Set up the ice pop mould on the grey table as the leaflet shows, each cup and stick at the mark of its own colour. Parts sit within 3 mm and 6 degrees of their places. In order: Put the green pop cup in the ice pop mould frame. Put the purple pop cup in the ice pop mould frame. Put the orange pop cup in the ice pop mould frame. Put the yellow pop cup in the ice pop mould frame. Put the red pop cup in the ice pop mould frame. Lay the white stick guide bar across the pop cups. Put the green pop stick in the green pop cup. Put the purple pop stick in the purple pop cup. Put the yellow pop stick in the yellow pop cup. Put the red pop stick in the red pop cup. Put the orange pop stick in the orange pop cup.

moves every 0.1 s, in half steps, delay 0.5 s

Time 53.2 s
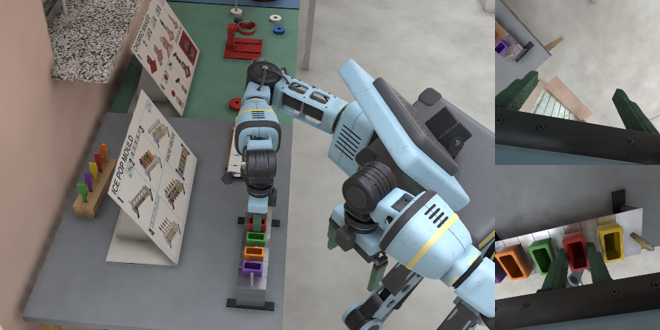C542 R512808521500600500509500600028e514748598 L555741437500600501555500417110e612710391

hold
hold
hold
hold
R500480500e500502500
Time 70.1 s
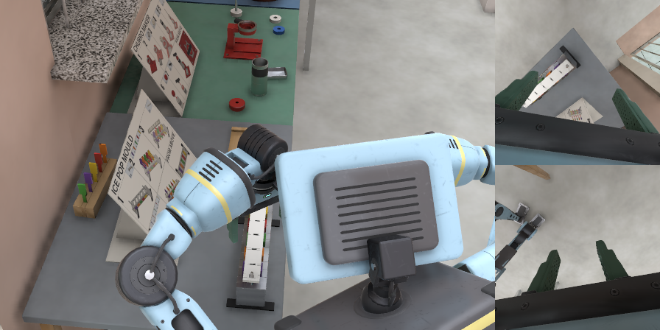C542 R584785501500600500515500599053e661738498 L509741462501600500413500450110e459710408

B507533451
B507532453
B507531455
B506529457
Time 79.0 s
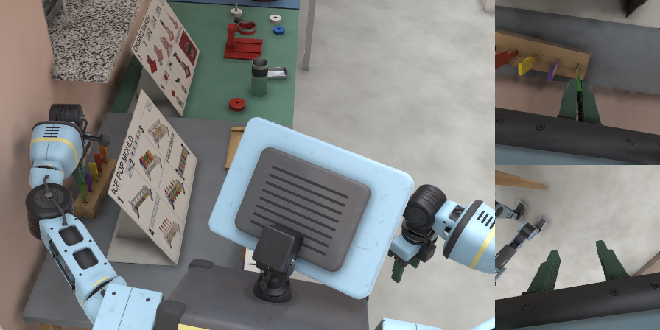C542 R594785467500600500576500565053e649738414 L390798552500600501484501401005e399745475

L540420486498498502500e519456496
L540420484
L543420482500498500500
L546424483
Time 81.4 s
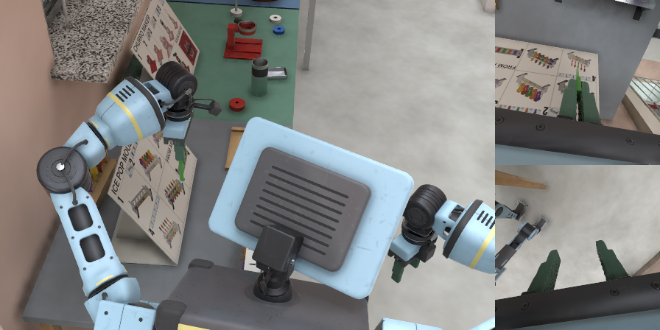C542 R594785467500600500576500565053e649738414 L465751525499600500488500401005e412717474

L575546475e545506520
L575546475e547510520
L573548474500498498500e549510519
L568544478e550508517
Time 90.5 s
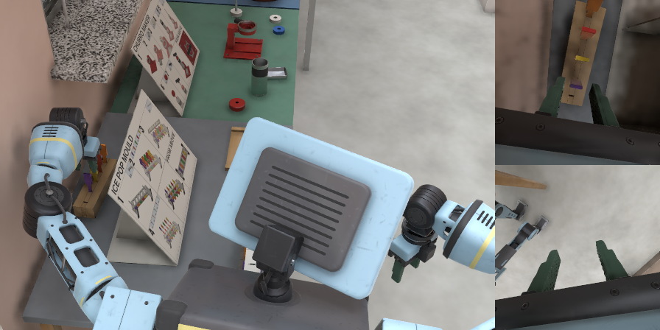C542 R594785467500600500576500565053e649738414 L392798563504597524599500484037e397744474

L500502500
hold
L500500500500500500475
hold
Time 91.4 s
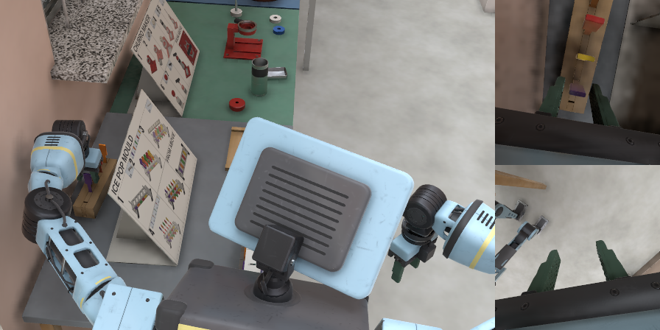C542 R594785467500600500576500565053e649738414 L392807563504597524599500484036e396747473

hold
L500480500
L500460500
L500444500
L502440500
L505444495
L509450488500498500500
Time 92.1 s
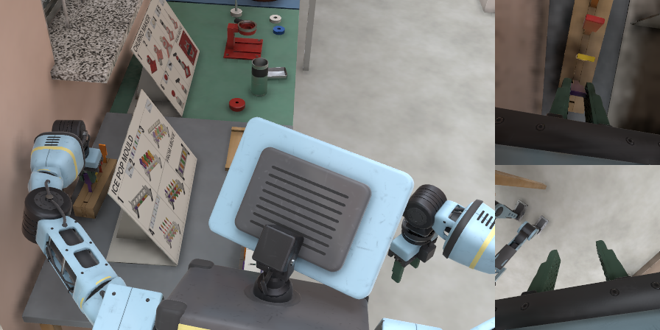C542 R594785467500600500576500565053e649738414 L392807563504597524599500484020e396747473

L517442479
L524428472e483462472
L527422467500498500500
L530424465
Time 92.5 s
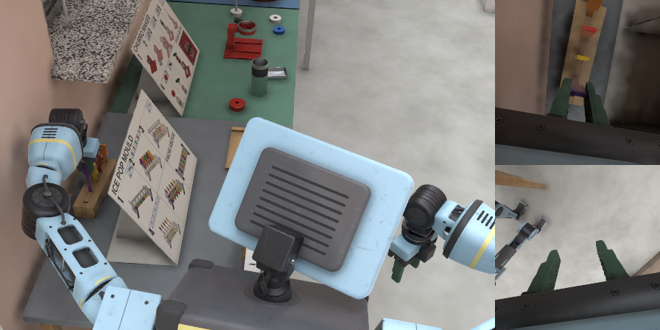C542 R594785467500600500576500565053e649738414 L392797563504597524599500484020e397743473

L529424467498498502500e491484484
L527424467
L529424467e498486491
L531424468500498500500
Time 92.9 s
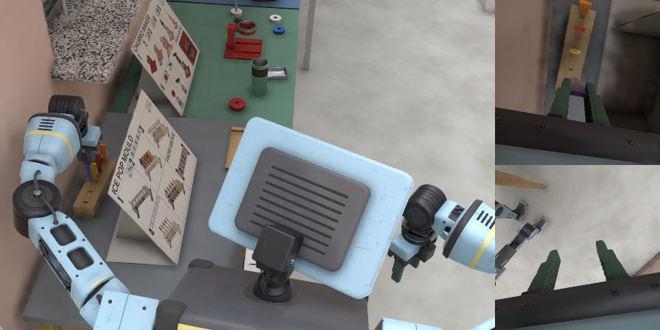C542 R594785467500600500576500565053e649738414 L396784559503597525599500485020e394737469

L532426466
L534426464
L538428465
L542432464498498500500e510482500
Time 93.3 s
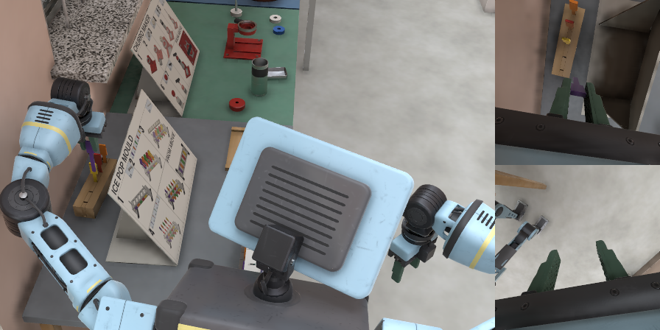C542 R594785467500600500576500565053e649738414 L402767552502597524599501486020e391732464

L549440461
L554452458
L564470456500500500500
L573488454
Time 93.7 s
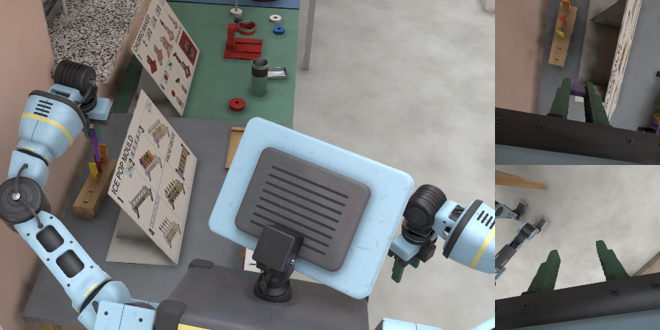C542 R594785467500600500576500565053e649738414 L408752545502597524599501487020e391728462

L575506454
L575518456
L574528460
L571534462
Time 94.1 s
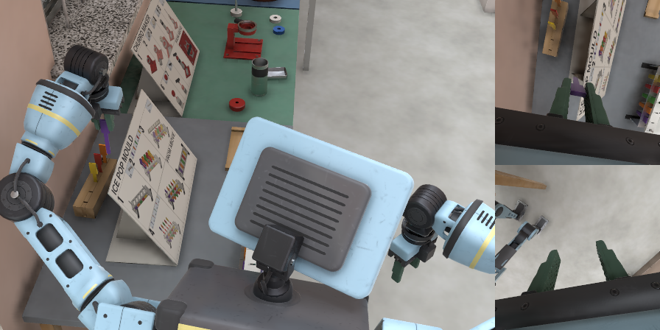C542 R594785467500600500576500565053e649738414 L419737536502597524599501488020e393723462

L571536462
L572538460500498498500
L571540462
L569540461
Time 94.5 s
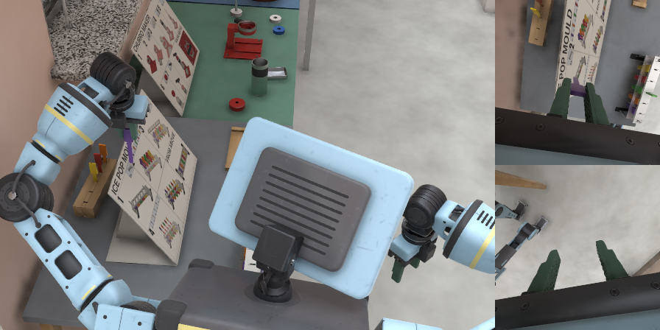C542 R594785467500600500576500565053e649738414 L435737526501597524599502488020e393723461

L569540461
L569540461498500498500
L569538463
L569540463
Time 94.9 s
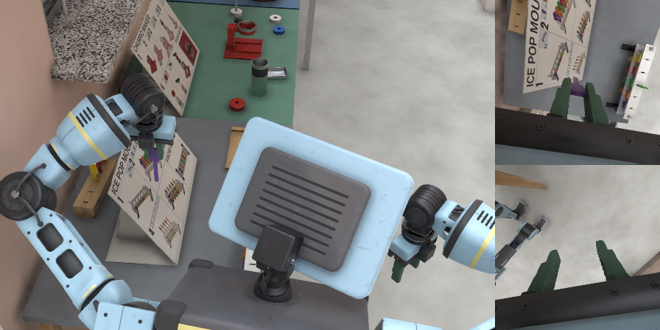C542 R594785467500600500576500565053e649738414 L451745518501597524599502489020e394724463

L569542463500498500500
L569542463e542488525
L569542461e546486524
L569540461e550488525
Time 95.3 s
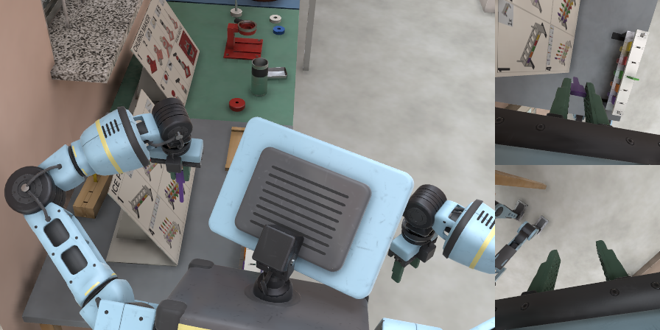C542 R594785467500600500576500565053e649738414 L466753509501597524599501489020e398724467

L569540463498500498500
L569540463
L567542463500498498500
L563538464
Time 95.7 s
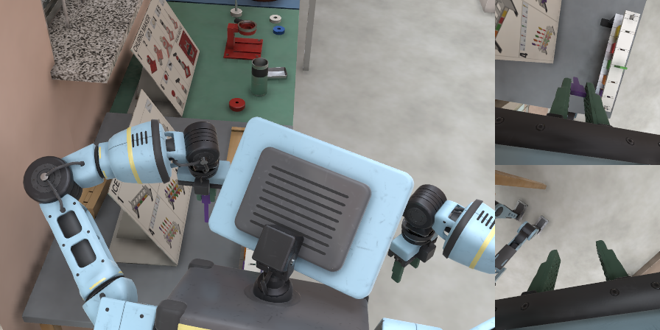C542 R594785467500600500576500565053e649738414 L481762501501597524600501491020e407722473

L549528471
L532516482
L516508493
L504506499
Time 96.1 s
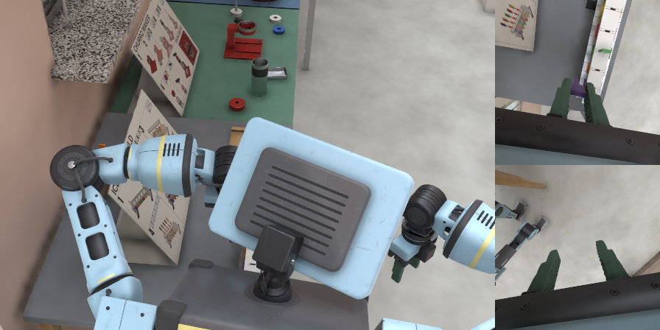C542 R594785467500600500576500565053e649738414 L497771493502597524600501491020e419720479

hold
hold
hold
L500502498
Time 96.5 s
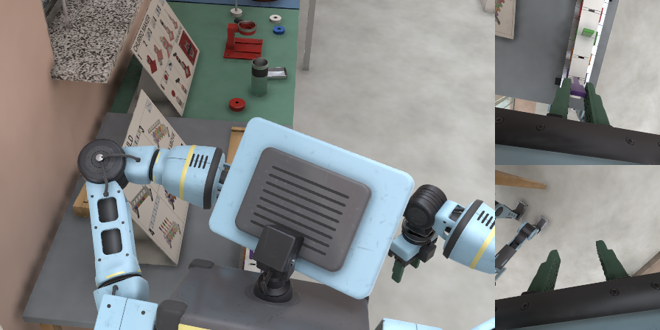C542 R594785467500600500576500565053e649738414 L508778487502597524600500492020e430720483

L498506498e500496498
L499510496
L498510498
L498512500
L500512500
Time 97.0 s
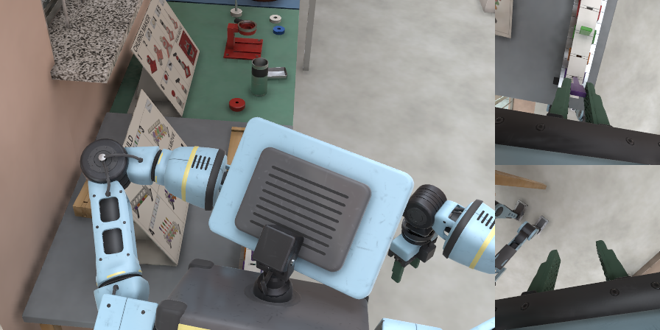C542 R594785467500600500576500565053e649738414 L508778487502597524600500492020e431720483

L500512500
L500510500
hold
hold
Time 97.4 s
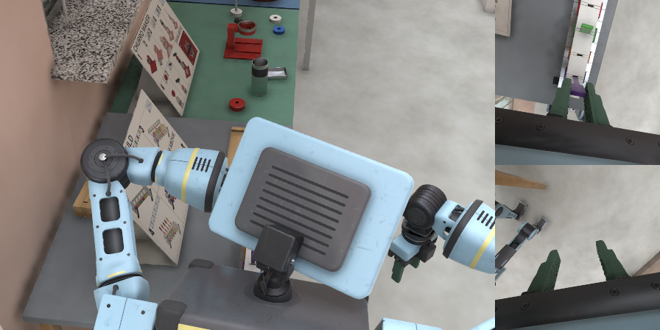C542 R594785467500600500576500565053e649738414 L508780486502597524600500492020e431720483

L500512500
L500528500
L500542500
L500548498
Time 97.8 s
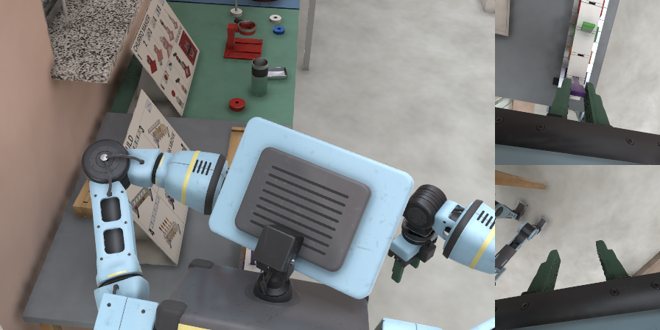C542 R594785467500600500576500565053e649738414 L508783486502597524600500492020e431721484

L500546498
L500542500e505514507
L500532500
L500522498
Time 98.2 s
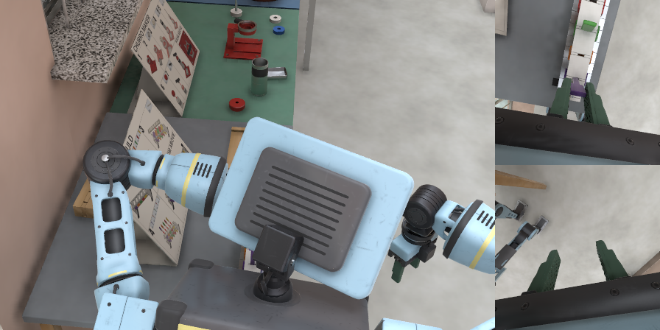C542 R594785467500600500576500565053e649738414 L508786487502597525600500492020e431723484

hold
hold
hold
L498500500498500500513
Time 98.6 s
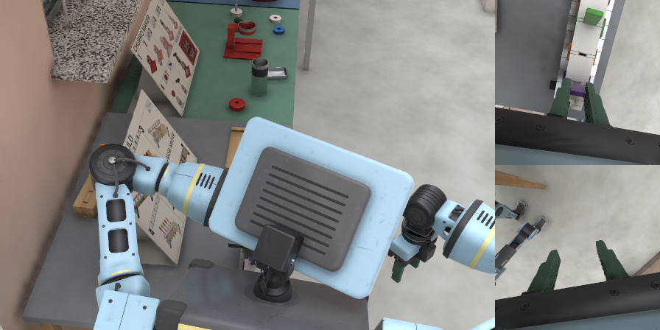C542 R594785467500600500576500565053e649738414 L508796487502597524600500492020e433727486

hold
L500500500
hold
hold
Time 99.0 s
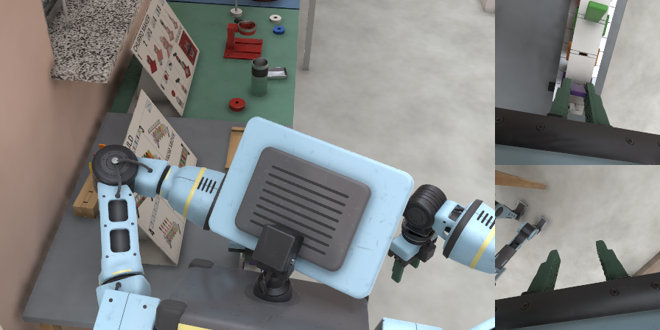C542 R594785467500600500576500565053e649738414 L508798487502597525600500492020e433728487

hold
L500480500
L500462500
L498458502
L493464505500500500510
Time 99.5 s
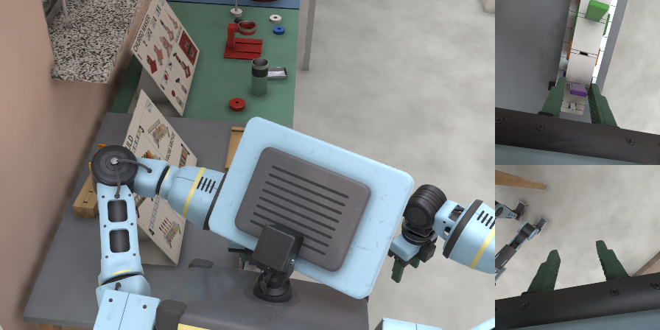C542 R594785467500600500576500565053e649738414 L508798486502597524600500492033e433729487

L475464519
L454464533
L440462543502500500500
L435460548e432498471
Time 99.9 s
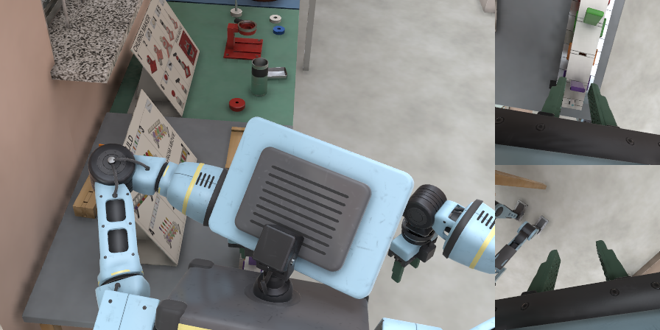C542 R594785467500600500576500565053e649738414 L508793486502597524600500492033e432727486

L434460550e435496468
L432462549
L433462547502500502500
L432462549
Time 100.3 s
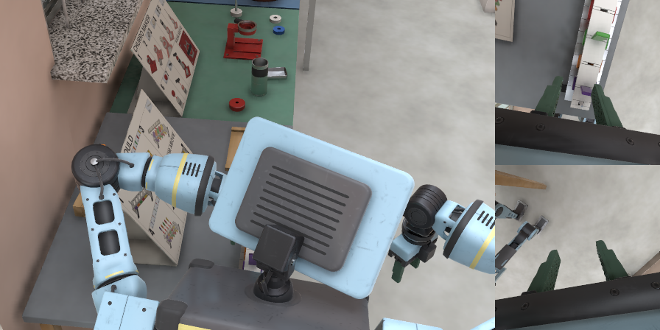C542 R594785467500600500576500565053e649738414 L501785491502597524600500492043e425725483

L435462548502500500500
L433464547
L430466549502502500500
L430466549e467502473
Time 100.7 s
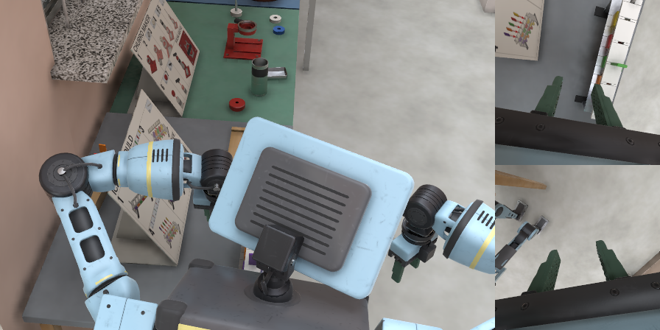C542 R594785467500600500576500565053e649738414 L488778501502597525600500492043e411725477

L429468548502500500500
L429468548504500501500
L429470548504502501500
L427472548
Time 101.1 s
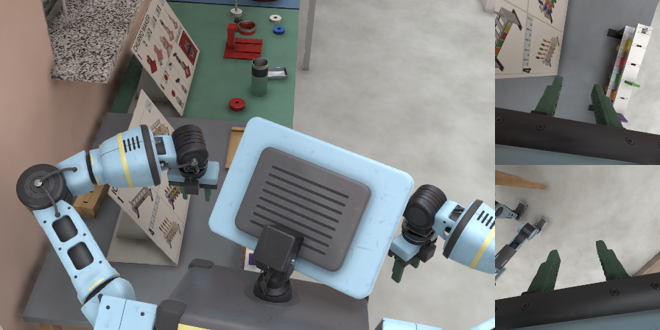C542 R594785467500600500576500565053e649738414 L471769512502597526600500491043e401727471

L425476547504502501500
L425478547
L425480546504502499500
L425484546504502499500e490502490
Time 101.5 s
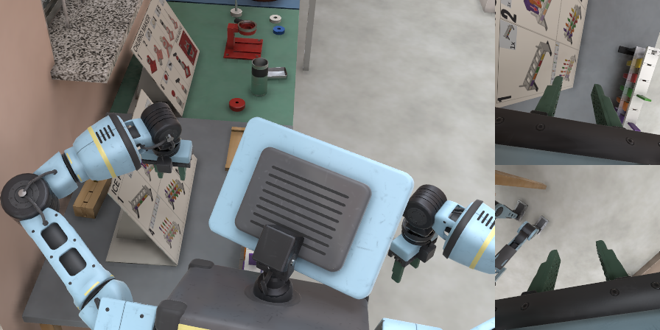C542 R594785467500600500576500565053e649738414 L456762523503596527599500490043e394729466

L423488547504502501500e493500492
L424490549504502501500e498500498
L426500550
L428508552504500501500
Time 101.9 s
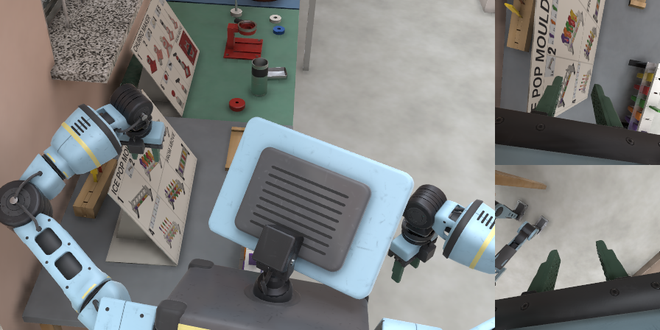C542 R594785467500600500576500565053e649738414 L440756533503596529599500488043e391731463

L434526551
L443544549502502500500
L453558549
L461566547502500500500
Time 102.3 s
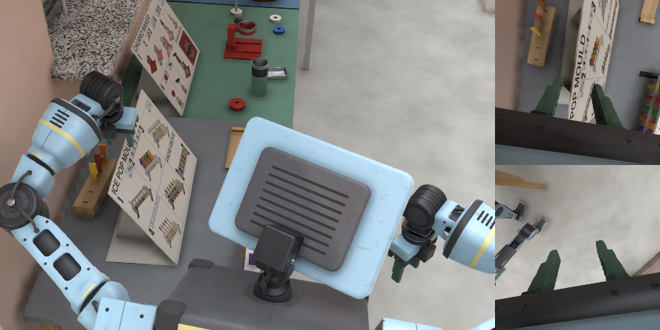C542 R594785467500600500576500565053e649738414 L423754543505595531599500487043e389732462

L466572544504500501500
L468574544
L471574543
L472574543502502498500
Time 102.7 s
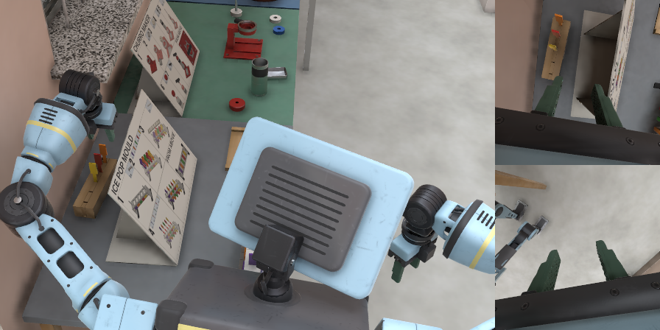C542 R594785467500600500576500565053e649738414 L409761554505594532599500486043e391734465

L473574541
L474572537
L481556531502500500500
L488536520
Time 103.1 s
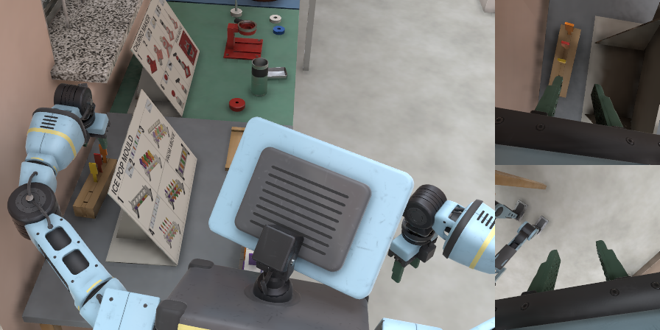C542 R594785467500600500576500565053e649738414 L401777564505594534599500485043e393740469

L494516509
L497506504
L500500502502500500500
hold
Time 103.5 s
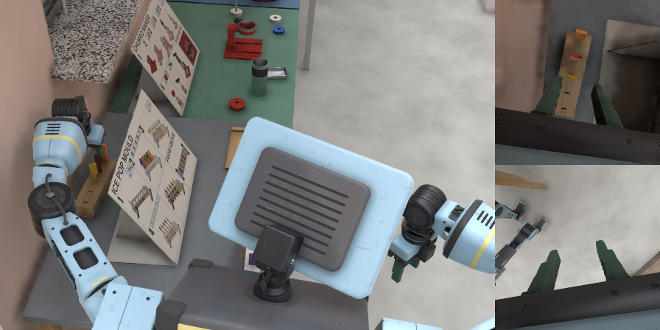C542 R594785467500600500576500565053e649738414 L395792572506594534599499485043e400746476

hold
L500514500500500500494
L500530500
L500542502
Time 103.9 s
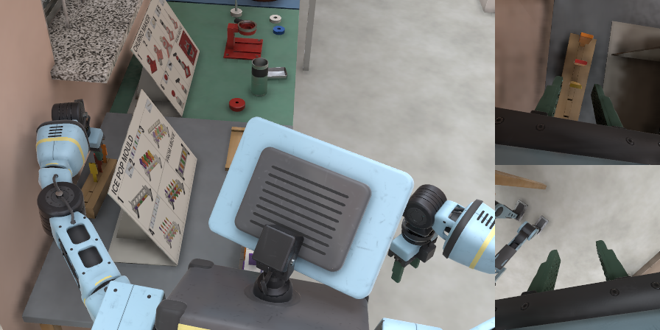C542 R594785467500600500576500565053e649738414 L394796574506593535599499484043e403749479

L500544502
L500538500
L500528500
L500516498
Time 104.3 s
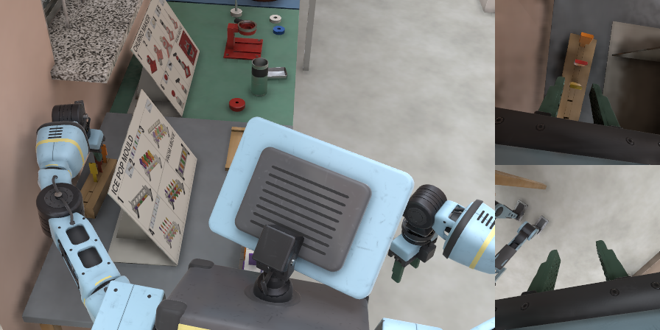C542 R594785467500600500576500565053e649738414 L394797574506593536599500484038e403749479

L500504500
hold
L500500500500500500475
L500500500
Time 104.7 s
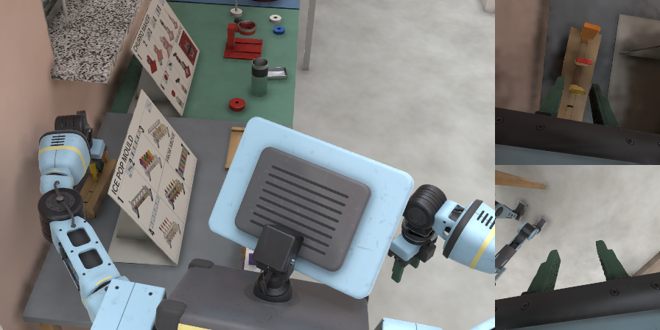C542 R594785467500600500576500565053e649738414 L394806574506593536599500485037e403753479

hold
hold
hold
hold
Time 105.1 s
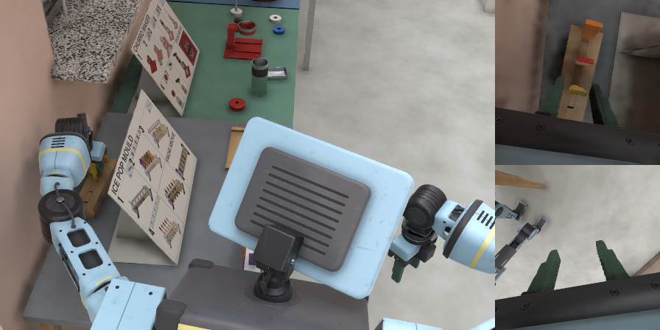C542 R594785467500600500576500565053e649738414 L394807574506593536599500485037e403754479

L500480500
L500460500500500500490
L500444500
L500440500
L503444495
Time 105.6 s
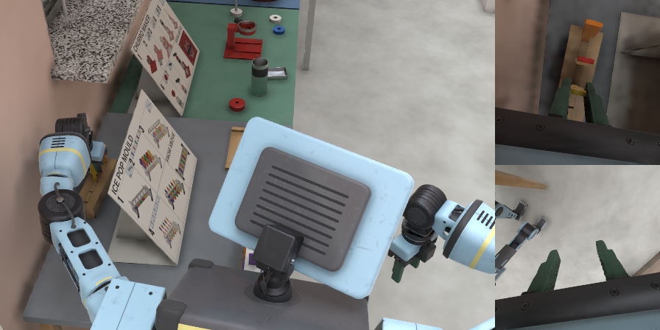C542 R594785467500600500576500565053e649738414 L394807574506593536599500485020e403754479

Re500500500 L511450488e486468487
L517442477
L521430470
L523424466500498502500
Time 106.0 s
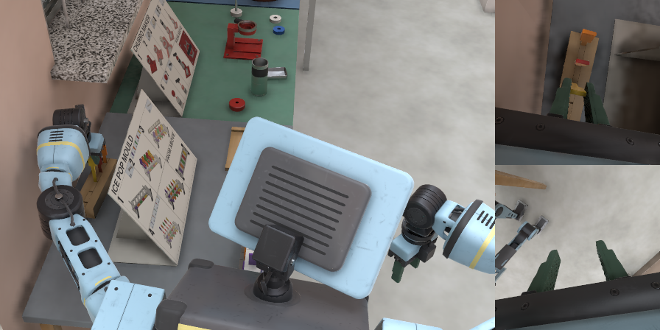C542 R594785467500600500576500565053e649738414 L394798574506593536599500485020e403751479

L526422465
L526422465
L526424465
L528424465
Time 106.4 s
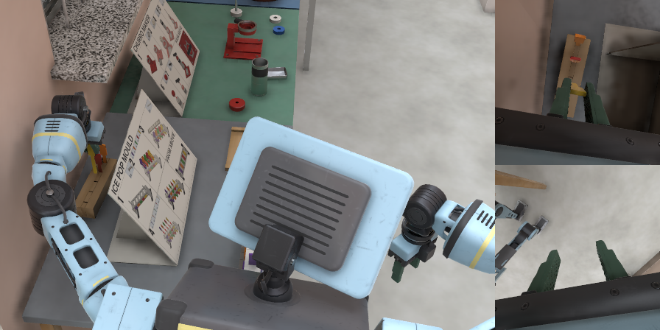C542 R594785467500600500576500565053e649738414 L397786571506593536599500485020e400744476

L530424465500498500500
L532424466
L534426466
L540430467
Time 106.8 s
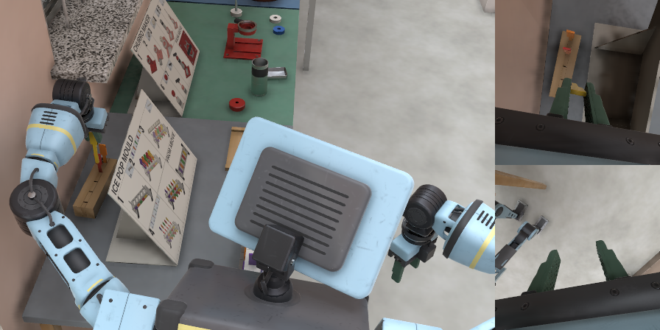C542 R594785467500600500576500565053e649738414 L402769563504593536599501485020e395738470

L545434469500498500500e511464494
L557442473
L567452475
L578474480
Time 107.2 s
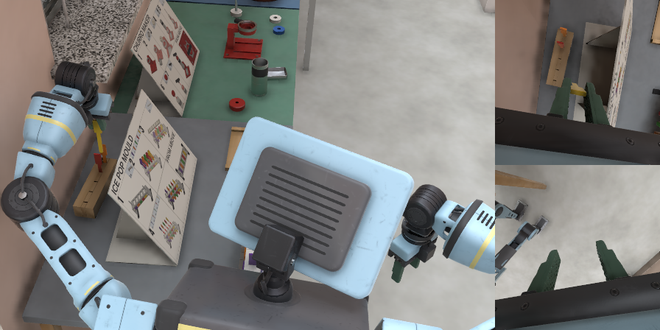C542 R594785467500600500576500565053e649738414 L409752556504593536599501486020e393732466

L581498482500498500500
L585514485
L585524485
L583530487498500500500e518494512
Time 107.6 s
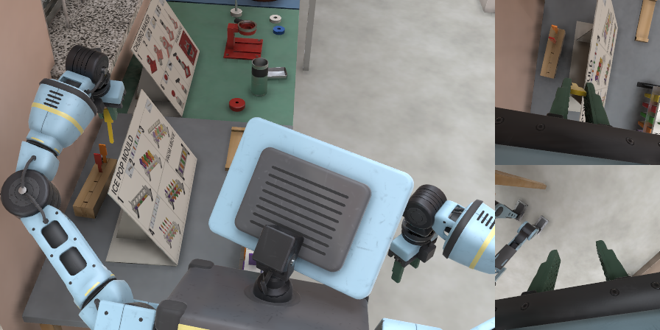C542 R594785467500600500576500565053e649738414 L420738549504593536599501487020e395725465

L581534486
L579536486
L579540486
L578540488500498498500
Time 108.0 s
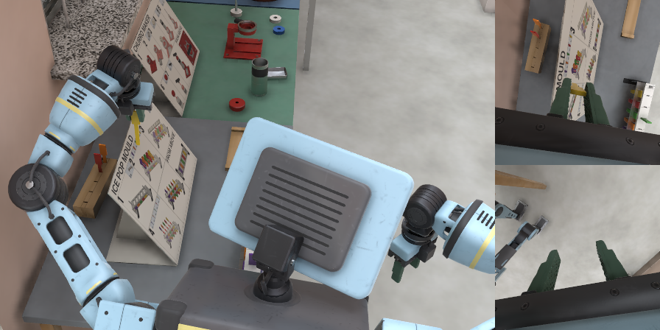C542 R594785467500600500576500565053e649738414 L438738545503593536599502488020e399723467

L578542488
L578542488
L576542487e538498522
L576542489e539498520
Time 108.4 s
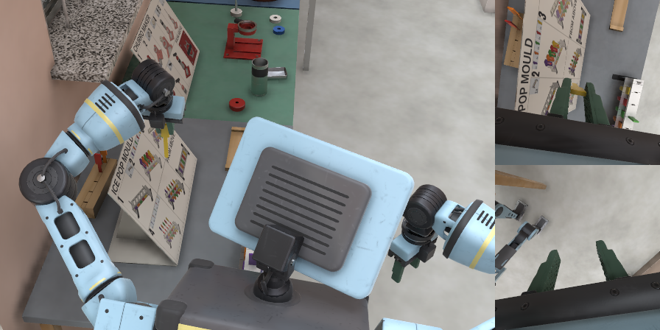C542 R594785467500600500576500565053e649738414 L455746542502593536599502488020e403722471

L576544489500498498500e542502523
L575546491e546506524
L575544491e550504523
L576546489498498500500
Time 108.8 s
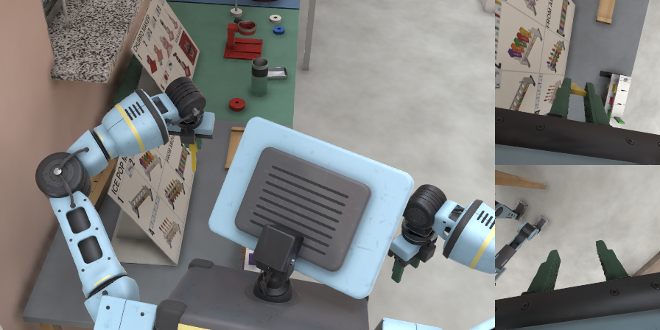C542 R594785467500600500576500565053e649738414 L470754540502593536599501490020e410723476

L576544489
L573546491500498498500
L569542494
L554530495
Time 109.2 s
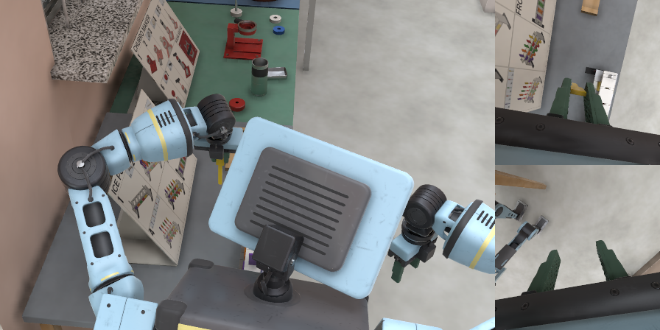C542 R594785467500600500576500565053e649738414 L487763538503593536600501491020e419723480

L536516495
L517510497
L504506499
L500504500
